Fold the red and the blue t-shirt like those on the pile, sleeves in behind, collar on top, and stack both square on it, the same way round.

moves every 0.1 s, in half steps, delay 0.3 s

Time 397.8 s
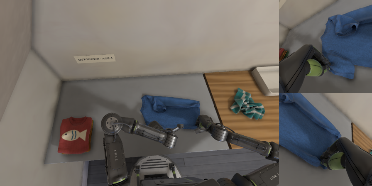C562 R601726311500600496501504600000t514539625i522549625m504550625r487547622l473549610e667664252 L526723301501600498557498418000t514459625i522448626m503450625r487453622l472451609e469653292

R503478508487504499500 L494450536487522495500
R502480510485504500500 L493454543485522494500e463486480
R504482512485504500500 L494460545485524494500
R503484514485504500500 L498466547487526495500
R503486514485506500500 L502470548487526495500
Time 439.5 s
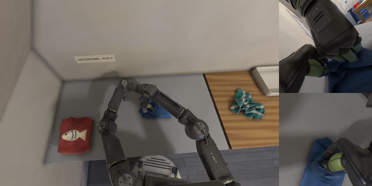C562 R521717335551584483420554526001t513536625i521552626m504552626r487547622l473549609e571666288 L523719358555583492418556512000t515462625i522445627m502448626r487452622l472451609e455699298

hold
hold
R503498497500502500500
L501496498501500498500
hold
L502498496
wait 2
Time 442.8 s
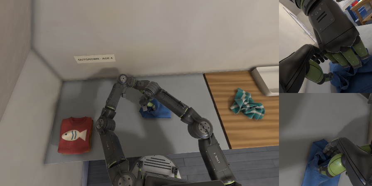C562 R519708334547586482420550531042t515518624i521575625m504575625r488576622l473578609e574661289 L521709359550586492415551513042t515482624i521425626m504425626r487424622l473423609e454691300

R539474473508528516500e588478498 L520476504502500520500
R537486474506528511500e571488495 L520486504502500516500
R536494476505530509500 L518494503502500512500
R536494476507530509500 L521494502502500510500
R539494475508530508500 L523494503502500510500
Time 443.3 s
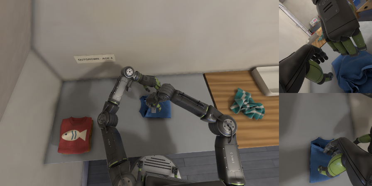C562 R527696329528594481423534554042t515518624i521575625m504575625r488576622l473578609e598653290 L525698360531595495406531514042t515482624i521425626m504425626r487424622l473423609e459680304

R541494474506530507500 L525494502502502510500
R543496475506532507500 L523494501502502510500
R543496475506532507500 L525496502502500510500
R543496475506530507500 L525496502501500509500
R543498475506526507500 L525496502501500509500
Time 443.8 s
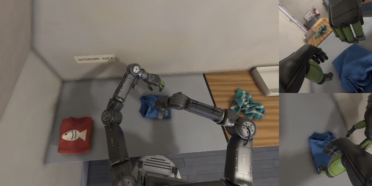C562 R537695322515597481439524575042t515518624i521575625m504575625r488576622l473578609e615651287 L529697362521598496404522515042t515482624i521425626m504425626r487424622l473423609e465676307

R538498477507524505500 L523498501501500507500
R532496481505520504500 L520498500501502507500
R526496485503516503500 L515498500502502505500
R520498489501512503500e518492488 L513498499
R510498491 L507498499501500503500
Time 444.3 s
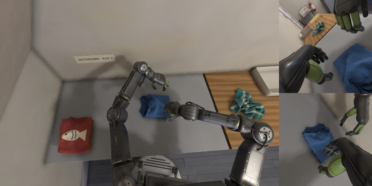C562 R547695316504599485460516590042t515518624i521575625m504575625r488576622l473578609e628650281 L536697363513599497402513516042t515482624i521425626m504425626r487424622l473423609e473673309

R504498495500502500500
hold
hold
hold
hold
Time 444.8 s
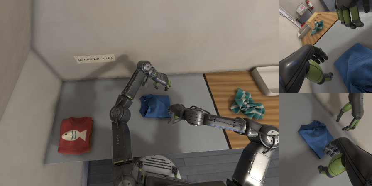C562 R551695314501599486468514594042t515518624i521575625m504575625r488576622l473578609e633648278 L538697363510600498402510517042t515482624i521425626m504425626r487424622l473423609e476671309

hold
R498498499
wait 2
Rt500501500r500499500l500499500 Lt500499500i500502500m500502500r500501500
R503498499502504501500t500504500i500499500r500497500l500497500 Lt500496499i500503499m500502499r500503500l500502500
R502500501501508503500t501514497i500493499m500497499 L503498497t500488498i499506499m500504499
R504500502501512503500t500506499i500498500m500499500 L505498498t500496500i500503500m500502500
R506502502501514503500t501515497i500492499m500495499 L510500498499500502500t500491499i500505500m500503500
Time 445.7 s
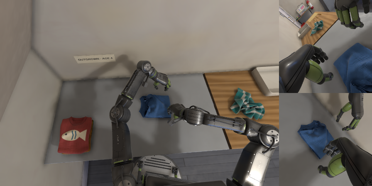C562 R551695314501599486468514594041t515519624i521575625m504575625r488575622l473577609e633648279 L538697363510599498402510517041t515481624i521426626m504426626r487425622l473423609e476671309

R506502502503518503500t499493502i500502501m500499501 L510500498500500504500t500505501i500498500m500499500
R507504503503522503500 L512502498
R507506505503526503500 L512502498501498503500m500498500
R506506507504528506500 L513504499500498504500
R506508507504530506500 L516506498500500504500
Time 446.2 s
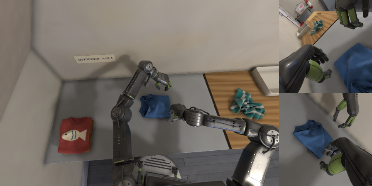C562 R552695315497599487479512597024t516531622i521569625m504572624r488573622l473575609e633648278 L539698363508600498402509517027t515472624i521431625m504429625r487427622l473424609e478671309

R510510508504532506500 L517508496500500504500
R508512508504534506500 L516510498500500504500
R505512509504534506500e490498504 L516510498500500504500
R505514509502534505500e487498505 L514512497500500504500
R507514509504532506500 L514512497500500504500
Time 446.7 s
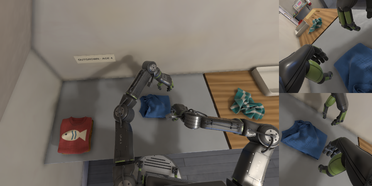C562 R554698318488599493509508599037t515521625i521572626m504573625r488573622l473575609e632648279 L543700363504600498401505516036t515478624i521428625m504427625r487427622l473424609e481671310

R505512509504532506500 L514512497500500504500
R504514510504534506500 L516512498500500504500
R504516510504534506500 L514514497500500504500
R502516510504532506500 L514516497502500505500
R502516512505532504500 L516516498502498505500
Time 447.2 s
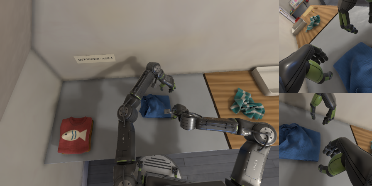C562 R555702321481598501538507592037t515521625i521572626m504573625r488573622l473575609e629649281 L547704363500600498401500516036t515478624i521428625m504427625r487427622l473424609e486671310

R501516513506534502500 L518516494500498504500
R503518514506534500500e470504514 L518520492500500504500e513500501
R502520516506532500500e469504513 L518522492502500505500
R500522515506532502500 L516522492502498505500
R499524513506534502500 L513528490501498507500
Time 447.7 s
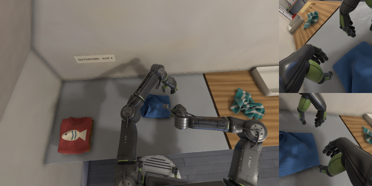C562 R555707325479597510562506578037t515521625i521572626m504573625r488573622l473575609e623652284 L551708363496600499401496515036t515478624i521428625m504427625r487427622l473424609e490672310

R498524510507532503500 L510528491
R500528506506528502500 L508530490500500504500
R500530504504520502500 L503530493
R498530504502510501500 L501530492
R499528502501506498500 L500530494
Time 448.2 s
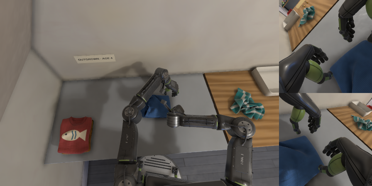C562 R555714330482596522585504553037t515521625i521572626m504573625r488573622l473575609e615655288 L555716362491600500401491515036t515478624i521428625m504427625r487427622l473424609e492674310

R500528500500504500500 L500528496
R501522498500504500500 L500522496
R503516499 L500514496
L500506496
hold
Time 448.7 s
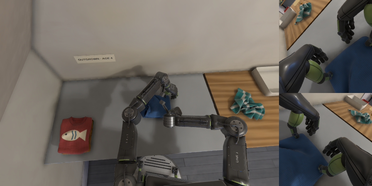C562 R555722331484596525589503546037t515521625i521572626m504573625r488573622l473575609e612661290 L555724360490599499402490515036t515478624i521428625m504427625r487427622l473424609e491679310

hold
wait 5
R499500497 L501500498
R499502497 L501502498
R500502500 L499504497
R500502500 L499504497
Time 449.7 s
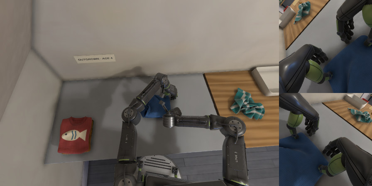C562 R556724331484596525589503545037t515521625i521572626m504573625r488573622l473575609e611662290 L555726360490599500402490515036t515478624i521428625m504427625r487427622l473424609e490681309

R498504499 L499504497
L499504497
R500502500 L499504497
R500502500 L501504498t500501500
R500504500 L501504498
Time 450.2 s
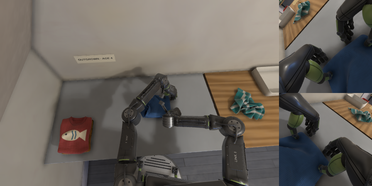C562 R555725331484596525589503545037t515521625i521572626m504573625r488573622l473575609e611663290 L555728360490599499402490515036t515478624i521428625m504427625r487427622l473424609e490681309

R498504499 L499504497
L499504497
R498502499 L498504499
R500502500
L499504497
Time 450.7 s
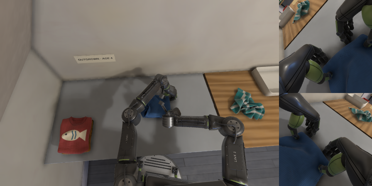C562 R555727332484596525589503545037t515521625i521572626m504573625r488573622l473575609e611664290 L555729360490599500402490515036t515479624i521428625m504427625r487427622l473424609e490682309

R501500498
Rt501500499 Lt500501501
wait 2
R500502500499502502500
R500504500498502504500
Rt500500501 L498506499
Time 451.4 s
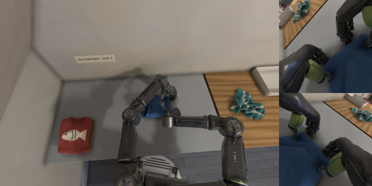C562 R555727332484596525589503545036t515521624i521572626m504573625r488573622l473575609e610664290 L555729360490599500402490515036t515479625i521428625m504427625r487427622l473424609e490682309

Rr500501500
hold
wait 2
R498502499t500505500i500494500m500495500r500496501l500495500 L496504498500500500500t500494499i500503500m500504500r500505500l500504500
R496502498499500502500 L494504498501500503500
R495502496i500494500m500495500l500495500 L494506500t500494500i500503501m500504501r500505500l500504500
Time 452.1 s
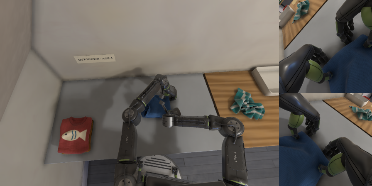C562 R555727332483596524590505544036t515521624i521572626m504573625r488573621l473575609e611664290 L555729360489599500402490515036t515479625i521428625m504427625r487427622l473424609e491682309

R495502496499500502500t500505500i500494500m500495500r500495500l500495500 L494504500i500503500m500504500r500505500l500504500
R495504496i500494500m500495500r499494500l500495500 L494504500t500496500i500504500m500505500r500505500l500505500
R495504496t499505500i500494500m500495500l500495500 L494504500t500495500i500505500m500506500r500505500l500505500
R495502496t499505500i500493500m500495500r500495500l500495500 L494504500t500495500i500504500m500505500r500505500l500506500
R493502495t499505500i500493500m500495500r500495500l500495500 L494504500i500505500m500505500r500505500l500506500
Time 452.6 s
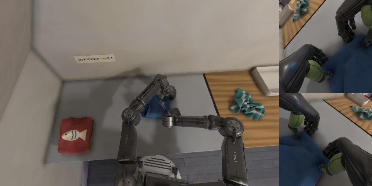C562 R554727331482596523590506544024t516527625i521565626m504566625r488568622l472568609e611664290 L554729360488599500402488514026t515473625i521432625m504433625r487434622l472430610e490682309

R493502495t499506500i500492500m500495500r500495500l500495500 L494506500t500495500i500506500m500506500r500505500l500506500
R495502496t499506500i500491499m500494500r500495500l500495500 L494506500t500495500m500506500r500505500l500506500
R495504496t499506499i500490498m500494499r500495500l500495500 L492504499t500494500i500506500m500506500r500505500l500506500
R493504495t499507499i499490497m500494499r500495500l500495500 L492506499t500493499i500507499m500507499r500505500l500506500
Rt499503499i499495498m500494499r500495500l500494500 L494506500t500493499i500507499m500507499r500505500l500506500
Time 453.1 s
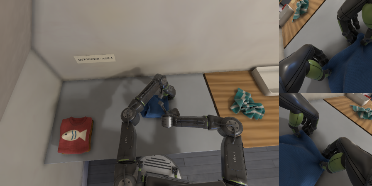C562 R553727331482595524590506544012t516532625i521558627m504559626r488561622l472561609e610665291 L553729360488599500402488515017t515470625i521437626m504439626r487441622l472438610e489682309

R497502497i499496499m500494500r500495500l500494500 Lt500497499i500507499m500507499r500505500l500506500
Rm500493499r500495500l501494500 Lt500498499i500507499m500507499r500506500l501506500
R499504497m500493499r500495500 Li500507499m500508498
Rt499511497i499492497m500496497r500495500 L496504500i500508499m500507499
Rt501524492i499486495m501493496
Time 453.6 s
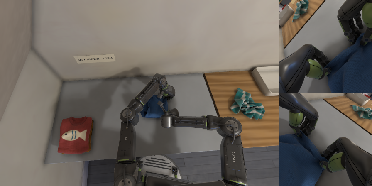C562 R552727330482595524590506544006t516533625i521555627m504554627r487552622l472552609e609665291 L552729360488599500402488515007t515466625i521443626m504446627r487449622l472448610e488682309

Rt503536484i498480491m501490494 Li499504499m501503499
Rt503537482i497478490m501489494 L496506498t501482495i498510496m501506496
Lt502469488i498515493m501510494
Lt504461482i498519490m501512493
Rm502488494 Lt504461482i498518491
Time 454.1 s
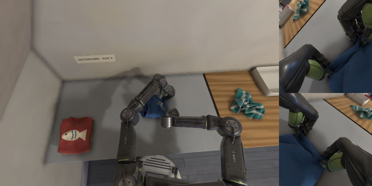C562 R552727330482595524590506544002t517535625i522553626m504552626r487547622l473549609e609665291 L552729360488599500402489515006t516470625i522448626m503450627r487453622l473451610e488682309

Li498519491
Rt503536483i496477490
hold
hold
Rt503537482
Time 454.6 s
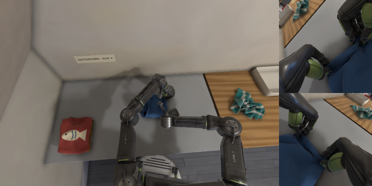C562 R552727330482595524590506544001t517536625i523553627m501551626r487547622l473549609e609665291 L552729360488599500402488514002t516466625i522448626m507450626r487453622l473451610e488682309

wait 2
R499502497 L498504499
R497496497500498500500 L496498500500498500500
R497488497501498498500 L496488500501498498500
R494476498502498496500 L493478501500498494500t503464483
R493468497502498496500 L491466501501498492500
R493460497502498494500 L487456499500498489500
R493452497503496493500 L487448499501496487500
R490442498506494490500 L485442500502494486500
